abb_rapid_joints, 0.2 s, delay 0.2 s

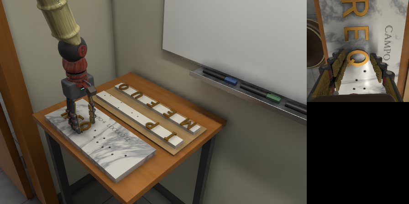R joints 2 37 32 94 -1 17 -76, 552 -22 43, -1 0 -100, 96 -27 -1, 55. Torso joints 318. Camera 16 -576 633, 73 38 -56, 48 -88 2
MoveAbsJ [2.4,37.3,32.1,93.7,-0.6,17.1,-76.4], vmax, fine, tool0;
g_MoveTo 54.6;
Set_torso [317.8];

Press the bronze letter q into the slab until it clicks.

MoveAbsJ [2.3,36.7,32.0,94.1,-0.6,17.3,-76.4], vmax, fine, tool0;
g_MoveTo 56.7;
